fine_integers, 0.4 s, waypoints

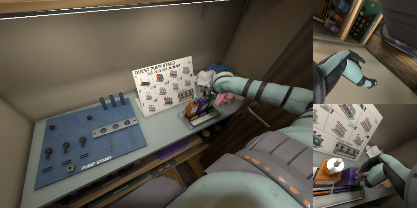R 365 -564 982, 0 0 -100, 77 -64 0, 28, tips 13 18 105, 20 58 105, 6 59 105. L 24 326 612, -48 23 -85, -86 5 50, 39, tips 13 -4 104, 12 -75 105, 6 -36 62. Base. Head -31 46. Camera 74 -44 1482, 57 -36 -74, -52 -85 2
36487,-56377,98197,-28397,-13379,19,2820,1270,1788,10452,1980,5797,10540,551,5939,10527,2358,32553,61162,18905,-21102,-7550,3904,1305,-404,10411,1228,-7508,10520,552,-3628,6206,0,0,0,-5476,8034

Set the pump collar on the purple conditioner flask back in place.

37653,-56385,97997,-28410,-13354,1,1340,1290,2486,10340,1915,5353,10445,544,5545,10418,2391,32556,61141,18904,-21104,-7537,3924,1303,-409,10411,1228,-7519,10520,554,-3628,6214,-6,-8,-11,-5471,8034
